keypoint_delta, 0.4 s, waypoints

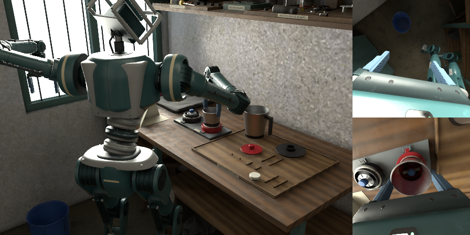R 165 662 1701, 0 100 0, 57 0 -82, 92. L -644 494 1608, 0 100 -1, 100 0 -7, 110. Base. Camera 779, -1 38 93, 100 3 0

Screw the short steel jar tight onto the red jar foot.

R500502501588501505412499491 L500500500 B500500500
